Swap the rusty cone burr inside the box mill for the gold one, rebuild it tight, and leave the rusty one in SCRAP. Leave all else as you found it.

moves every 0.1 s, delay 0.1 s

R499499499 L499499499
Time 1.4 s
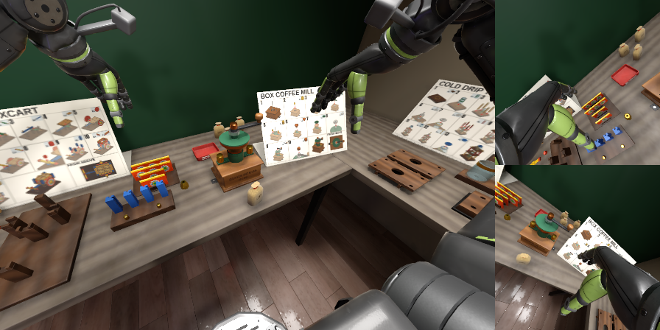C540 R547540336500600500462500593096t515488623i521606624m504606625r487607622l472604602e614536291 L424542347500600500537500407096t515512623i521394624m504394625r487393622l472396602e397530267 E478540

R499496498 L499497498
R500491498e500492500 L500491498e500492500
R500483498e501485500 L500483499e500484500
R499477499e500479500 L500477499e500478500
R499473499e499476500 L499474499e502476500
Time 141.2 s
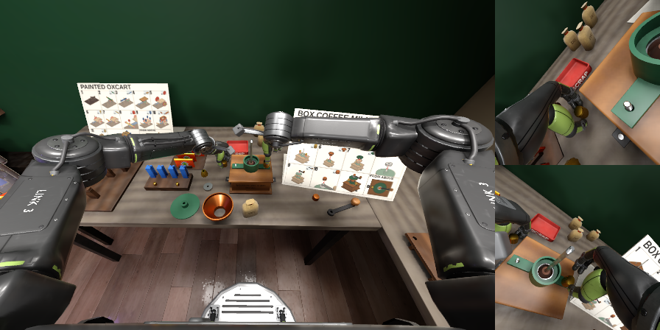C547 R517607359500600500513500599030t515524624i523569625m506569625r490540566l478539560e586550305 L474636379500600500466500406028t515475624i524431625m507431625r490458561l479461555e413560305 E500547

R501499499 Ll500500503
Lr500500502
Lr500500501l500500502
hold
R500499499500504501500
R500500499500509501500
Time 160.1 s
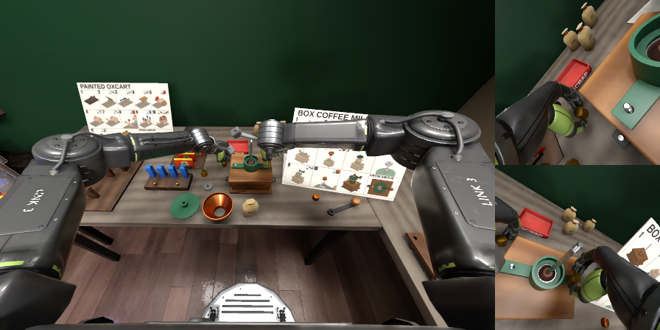C547 R517613358499600500540500591027t515526624i524568625m506568625r490540560l478540554e579549307 L474635379500600500466500406029t515475624i524431625m507431625r490460566l479461560e414560305 E500547

R500499498499535499500i500496500m500496500
R501499498499513500500t500501500i500497500m500498500
R501500498500491500500t500506498i500497499m500497499r500500499
R502499499500469500500t501510497i499495499m500495498r500500497l500500497
R501499499500454500500t500508498i499497499m500496498
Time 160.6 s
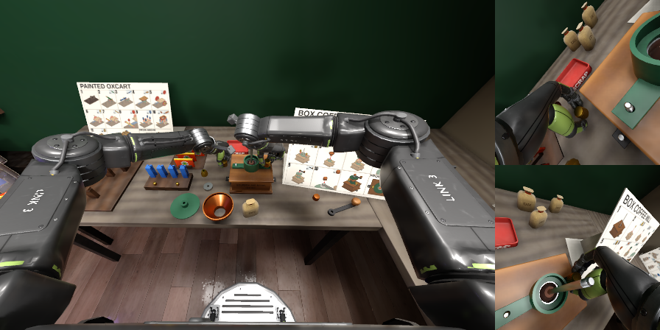C547 R517613358499600500576500565019t515529625i524563626m506564626r490540566l479539560e568550310 L474635379500600500466500406029t515475624i524431625m507431625r490460566l479461560e414560305 E500547

R501499499500446500500t499508498i499497499m500496498r500500497l501500497
R501499498500443500500t499510497m500496498r500500497l501501498
R501499498500443500500t499512496i500496498m500495498r500500497l501501498
R501499499500446500500t499513496i500495498m500494498r500500497l500500498e531494484
R501499499501453501500t498514496i499494498m500493498r500500497l500500498
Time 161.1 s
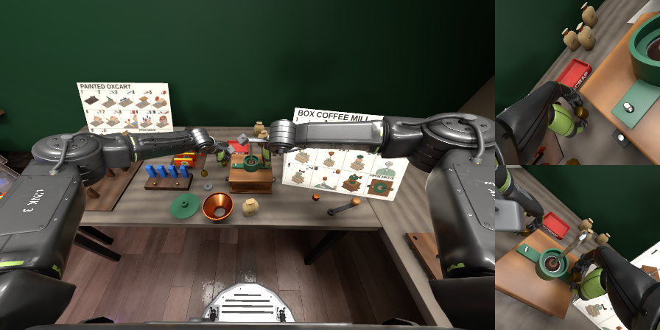C547 R517613358500600499488501599017t517531624i523562625m506564625r490540561l479540555e590548303 L474635379500600500466500406029t515475624i524431625m507431625r490460566l479461560e413560305 E500547

R501499499501462501500t499511497i499495499m500494498e513496492
R501499500t500504499i500499500m500498499r500500501l500501500
R500499500500502501500t500499500i500501500m500501500l500500501
R500499500500522500500t500497500i500504500m500503500
R500499500500535500500t500496500i500504500m500504500
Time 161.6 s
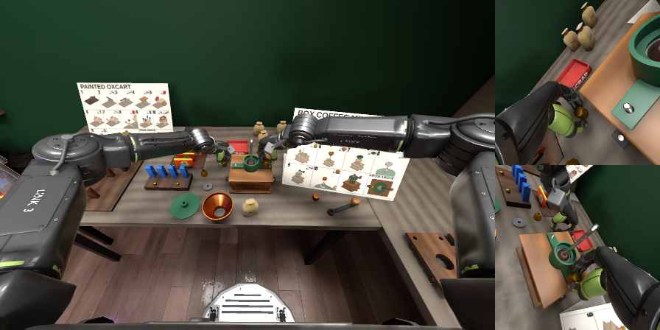C547 R517613358500600500443500582018t517531624i524562625m506564625r491540560l479541554e596546299 L474635379500600500466500406029t515475624i524431625m507431625r490460566l479461560e413560305 E500547

R500499499500545500500
R500499499500553500500t500499500
R499498500501558500500t499499500i500501500r500500502l500500502
R499498500501559500500t498500500m500499500r500500504l500499504
R499499499500554500500t498504500i500497500m500496500r499501505l500499505
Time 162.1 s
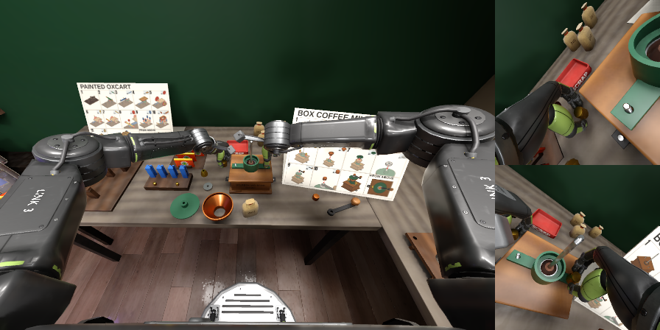C547 R517613358499600501536500593026t517527624i524567625m506568625r491540561l479540555e577546308 L474635379500600500466500406029t515475624i524431625m507431625r490460566l479461560e413560305 E500547

R500500498499547499500
R500499498499529499500t500499500i500496500m500495500
R500499498499507499500i500496500m500495500r500500501
R501499499500484500500t501502500i500501500m500499500
R501499499500464500500t501510498i499499499m500498498r500500499l501500499
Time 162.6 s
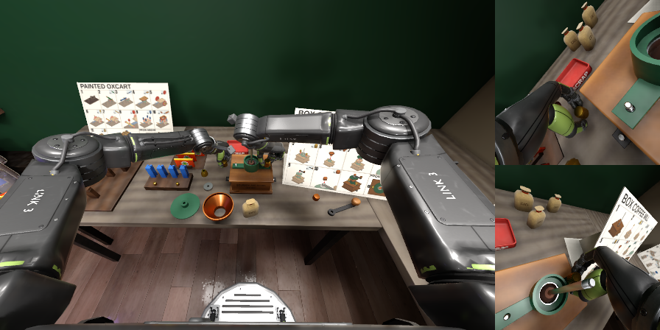C547 R517613358500600500579500561021t515527624i524563625m506564625r490540566l478539560e566548310 L474635379500600500466500406029t515475624i524431625m507431625r490460566l479461560e414560305 E500547

R501500498500451500500t501516496i499496498m500495497r500500497l501500497
R501499498500444500500t500517495i499493498m499493497
R501499499500443500500r500500497l501500497
R501499499500444500500r500500497l501500497
R501499499500449500500e529497485
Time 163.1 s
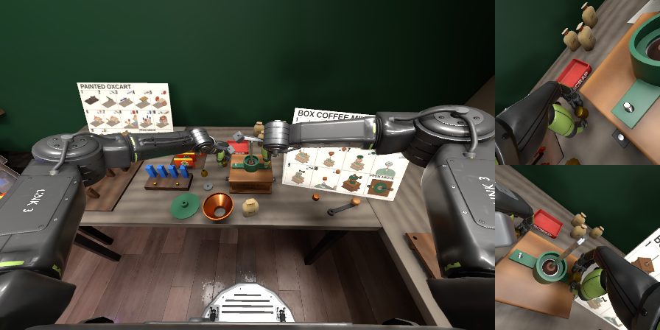C547 R517613358500600500503500600017t516531624i524563625m506563624r490540563l479539557e586545304 L474635379500600500466500406029t515475624i524431625m507431625r490460566l479461560e414560305 E500547

R501499499500456501500i499493498r500500497l500500498e518493489
R501499500500467501500t499509498i499495499m500496499r500500499
R500499500500486501500t500502500i500499500m500499500r500500501l500500501e502496498
R500499500500507501500t500498500i500502500m500502500e498499501
R500500499500526500500t500497500i500504500m500504500e497514504
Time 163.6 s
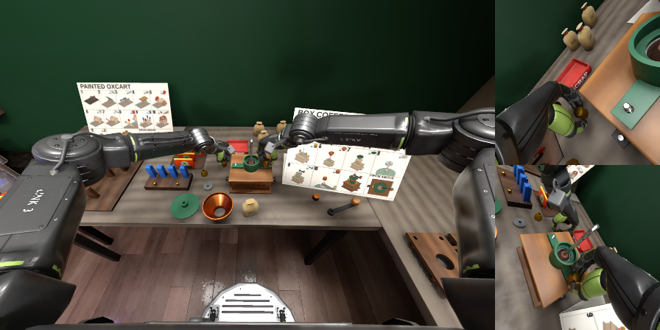C547 R517612358500600500440500580018t517530624i524563625m505563625r490540560l479539554e595543299 L474635379500600500466500406029t515475624i524431625m507431625r490460566l479461560e413560305 E500547

R500499500500539500500
R500499500500549500500
R499498500501556500500t499498500i500501500m500502500r500500502l500500501
R499498499501558500500t499498500i500501500m501502500l500500502
R499499499500558499500t499505500i500497500m501496500r500500504l500500504
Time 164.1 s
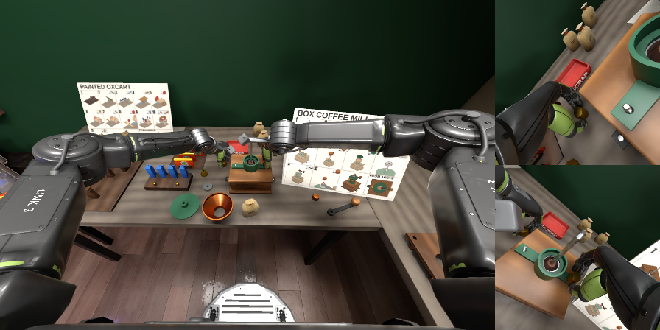C547 R517613358499600500510500599025t516527624i524567625m505567625r490540562l479539556e585547305 L474635379500600500466500406029t515475624i524431625m507431625r490460566l479461560e413560305 E500547

R499499499499552499500t499505500m501496500
R500499498500543499500i500496500
R501499498500523500500t500499500i500496500m500496500
R500499499500500500500m500501501
R501499499500477500500t501506498i499499499m500498499l500500499
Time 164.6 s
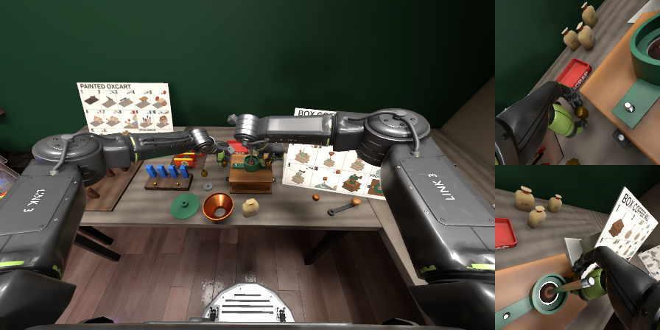C547 R517613358499600501580500560020t514529625i524564625m506564625r490540566l478539560e567550310 L474635379500600500466500406029t515475624i524431625m507431625r490460566l479461560e414560305 E500547

R501499499500459500500t501514497i499496499m500496498r500500498l500500497
R501499498500448500500t502518495i499494498m500492497r500500497l501500497
R501499498500444499500t500516495r500500497
R501499499500444500500t499516495i499493498m499492497r500500497l501501498
R501499499500445500500r500500497l501501498
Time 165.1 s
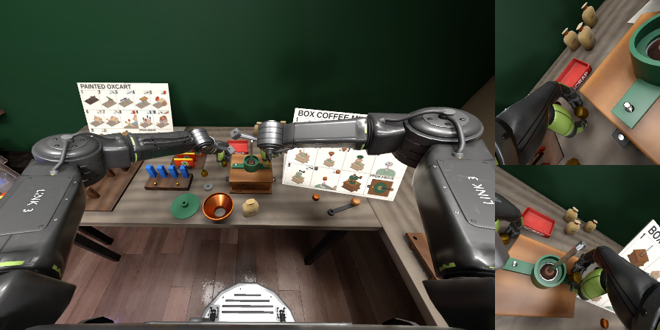C547 R517613358500600500518500598016t517532624i524562625m507564625r490540563l479539557e583547306 L474635379500600500466500406029t515475624i524431625m507431625r490460566l479461560e414560305 E500547

R501499499500449500500l500500498e525494486
R501499499500456501500t498515495r500500497l500500498e513488491
R501499500501471501500e506490495
R501499501501488501500r500501497l500501498
hold
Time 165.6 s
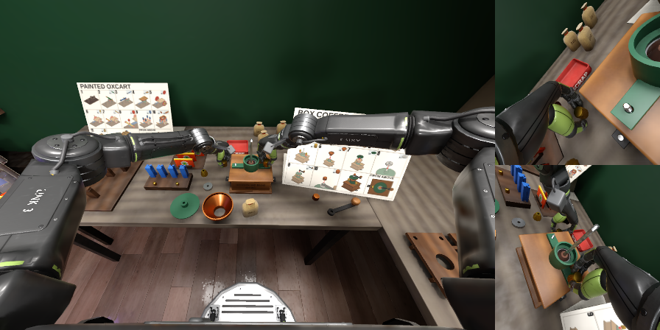C547 R517613358500600500439500579016t516532624i524561625m505563625r490540559l479540554e595543299 L474635379500600500466500406029t515475624i524431625m507431625r490460566l479461560e413560305 E500547

hold
R501499500500505500500t498514495i499494498l500501499
R501499500500511500500t499506498i500498499m500497499
R500499500499524500500t500499500i500501500m500501500l500500501e494510505
R501499501499537500500t501498500i500503500m500502500l500499501e490515508
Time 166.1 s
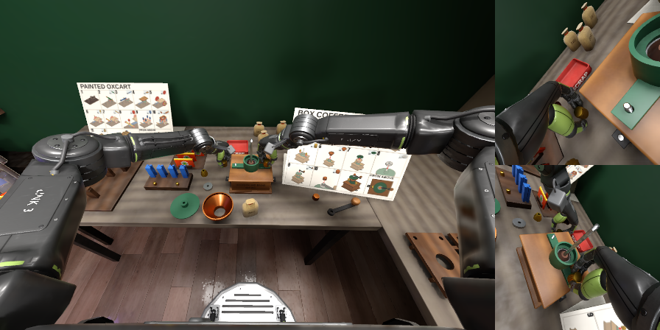C547 R517613358500600501443499582016t516532624i524561625m506564625r490541557l478542552e595542299 L474635379500600500466500406029t515475624i524431625m507431625r490460566l479461560e414560305 E500547

R501499500500547500500t501496500i500505500m500504500
R500498500501554500500
R499498500501558500500m500502500
R499499499500559500500t499500500i500500501m501498500r500499505l501499504
R499499498500554499500t499500500i500497501m501495500r500500509l501498507
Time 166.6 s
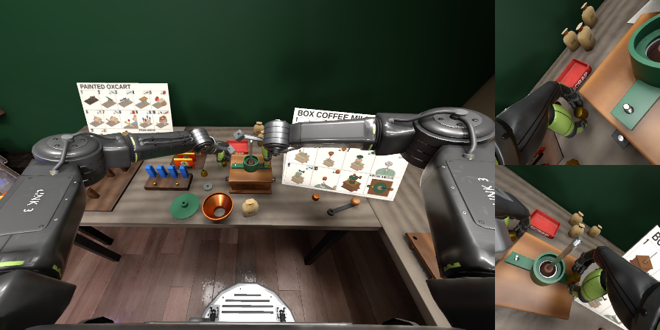C547 R517613358499600500528500596026t516526624i524567625m506568625r490541557l478541553e582547306 L474635379500600500466500406029t515475624i524431625m507431625r490460566l479461560e413560305 E500547

R499499498499545499500
R499500498499526500500i500494500m500495500
R500499498500505500500t500503500i500498500m500499500
R501499499500481500500t500509498i499496498m500497498r500500498l500501499
R501499499500462500500t501515496i499494497m499494497r500500497l501500497
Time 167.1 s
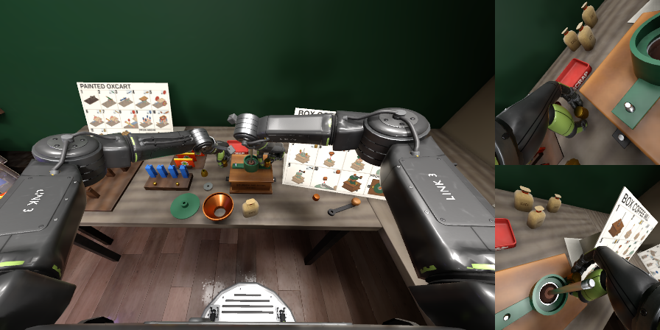C547 R517613358499600501579500561021t515527624i524562626m507563626r490540566l479539560e567549310 L474635379500600500466500406029t515475624i524431625m507431625r490460566l479461560e414560305 E500547

R501499499500450500500t501516495i499493497m499494497
R501499499500444500500i499493498m500493498r500500497l501500497
R501499499500443500500t500515496r499500497
R501499499500444500500l500500497e537499483
R501499499500449500500r500500497l500500498e528495485
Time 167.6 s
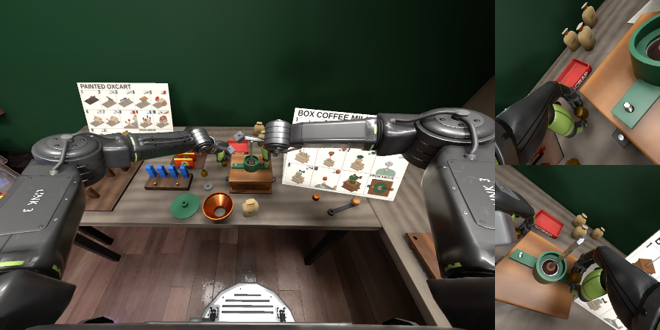C547 R517613358500600500501500600017t516530624i524562625m506562625r490540562l480539556e587546304 L474635379500600500466500406029t515475624i524431625m507431625r490460566l479461560e414560305 E500547

R501500498500457501500e516492490
R501499499501469501500t500509498i499496499m499496498
R501499500501488501500t500501500i500499500m500499500r500500501l500500501
R500500499500509500500t500498500i500502500m500502500
R500500499499528500500t500496500i500504500m501504500e494511505
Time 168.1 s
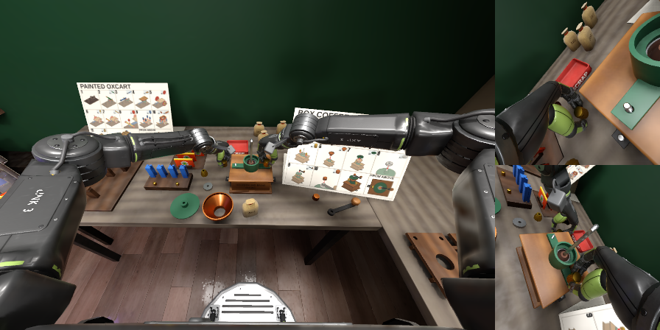C547 R517612358500600501440499580018t517529624i524562625m506562625r491540559l479539554e595544299 L474635379500600500466500406029t515475624i524431625m507431625r490460566l479461560e413560305 E500547

R500499500500540500500
R500499500500549500500t500498500m500502500
R499498500501556500500i500502500m500502500r499500501l500500501
R499499499501559500500t499499500i500502500m499502500r500500502l500500502
R499498499500558500500t499504500i500496500m499495500r500500506l500500505
